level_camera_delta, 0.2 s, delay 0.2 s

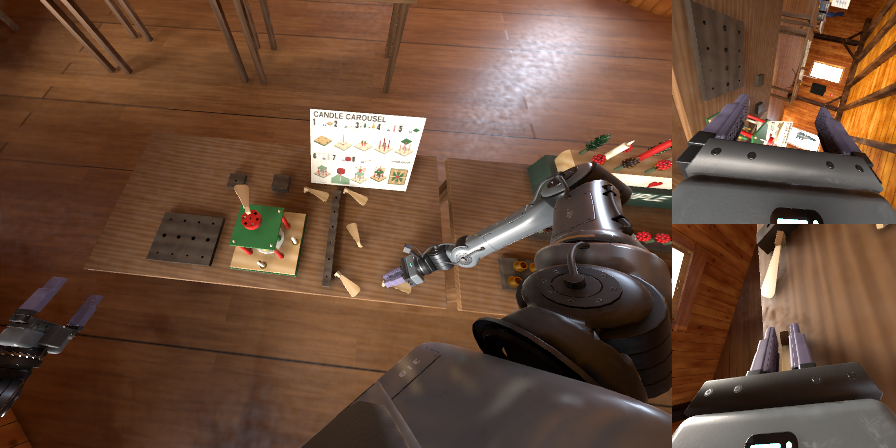R 190 841 105, -76 58 -28, 7 51 86, 19. L -627 564 43, 8 31 95, 3 -95 31, 94. Base. Head -35 69. Camera 874, 0 93 36, 100 0 0

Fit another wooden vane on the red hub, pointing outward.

R500500500500500500481 B500500500
